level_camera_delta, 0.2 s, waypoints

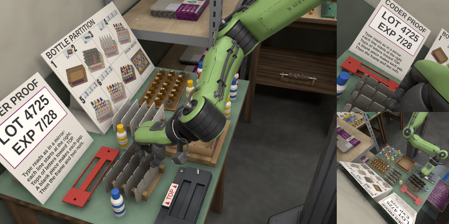R -78 578 545, -15 98 12, -85 -18 50, 4, tips 15 33 125, 16 60 125, 6 44 74, -10 40 66. Base. Camera 688, -3 62 78, 100 5 0

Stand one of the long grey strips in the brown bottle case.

R500505503500500500500t500500500i500501500m500500500r500501499 B500500500
